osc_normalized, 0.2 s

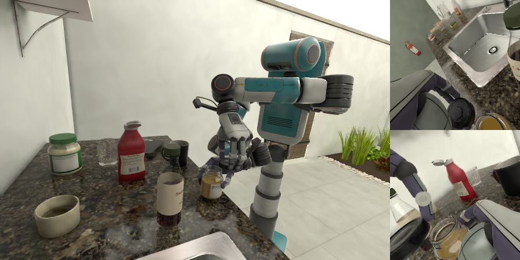R 608 -72 61, 93 11 -34, 12 -99 1, 61, tips 14 7 123, 20 83 123, 4 82 123, -13 82 120, -28 79 107. L 609 -24 141, 0 0 -100, -57 -82 0, 50, tips 15 -13 122, 24 -77 123, 6 -79 123, -8 -29 64, -17 -31 56. Camera 1064 165 355, -80 -54 -26, -58 81 7

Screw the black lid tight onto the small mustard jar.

[-0.012, -0.001, -0.066, 0.000, 0.000, 0.000, 0.01, 0.011, 0.000, -0.002, 0.000, 0.000, 0.000, 0.000, 0.000, 0.000, 0.000, 0.000, 0.000, 0.000, 0.000, 0.000, -0.010, -0.158, -0.090, 0.004, -0.008, 0.069, 0.24, 0.000, 0.000, 0.000, 0.000, 0.000, 0.000, 0.000, 0.000, 0.000, 0.000, 0.000, 0.000, 0.000, 0.000, 0.000]
